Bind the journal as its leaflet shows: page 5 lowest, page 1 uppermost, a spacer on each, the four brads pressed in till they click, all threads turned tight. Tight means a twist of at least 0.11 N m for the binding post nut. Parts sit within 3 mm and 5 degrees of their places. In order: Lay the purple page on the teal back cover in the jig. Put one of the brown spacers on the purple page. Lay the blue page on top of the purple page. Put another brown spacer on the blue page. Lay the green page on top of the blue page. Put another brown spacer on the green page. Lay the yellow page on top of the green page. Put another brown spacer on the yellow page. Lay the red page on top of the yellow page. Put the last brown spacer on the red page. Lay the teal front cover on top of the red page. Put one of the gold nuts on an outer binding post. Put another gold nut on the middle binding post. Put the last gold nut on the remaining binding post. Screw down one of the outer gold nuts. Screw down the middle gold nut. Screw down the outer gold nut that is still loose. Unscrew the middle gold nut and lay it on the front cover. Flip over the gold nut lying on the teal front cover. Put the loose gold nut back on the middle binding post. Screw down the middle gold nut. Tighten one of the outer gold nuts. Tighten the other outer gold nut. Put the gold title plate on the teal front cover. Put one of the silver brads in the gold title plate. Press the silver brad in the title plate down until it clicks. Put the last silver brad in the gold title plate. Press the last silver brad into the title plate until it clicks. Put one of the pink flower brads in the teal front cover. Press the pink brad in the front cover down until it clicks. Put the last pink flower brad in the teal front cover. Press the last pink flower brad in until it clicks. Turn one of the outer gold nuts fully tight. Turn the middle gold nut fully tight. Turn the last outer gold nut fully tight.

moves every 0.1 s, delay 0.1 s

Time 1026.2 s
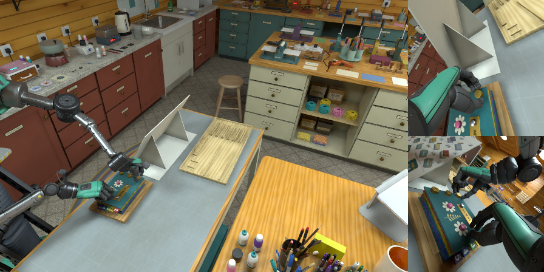C538 R400722434541590514585457529003t515539624i523556626m506556626r490540566l479539560e301691361 L426724462500600500487500401021t515470624i524434625m506435625r490460566l479461560e362647488

Lt500496500
Li500504500m501500500
Rt500484503 Lt499501500i500504501m500499500
hold
Lt500497499i500500499m500502499
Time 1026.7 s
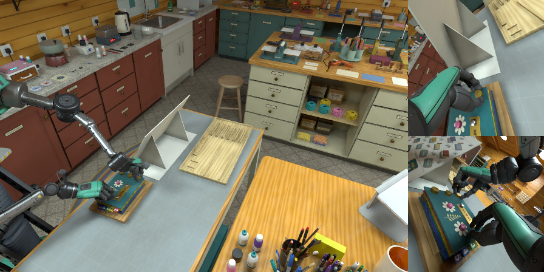C538 R400722434541590514585457529003t515539624i523556626m506556626r490540566l479539560e301691361 L426724462500600500487500401017t515469625i524439626m506436626r490460566l479461560e362647488

Lt500492498i499502498m500504498r500500499l500500499
Lt501492498r500500497l500500497
Lt500492498i499503499m500504499l501500497
Lt500492498r500500497
Lr500500497l501499497
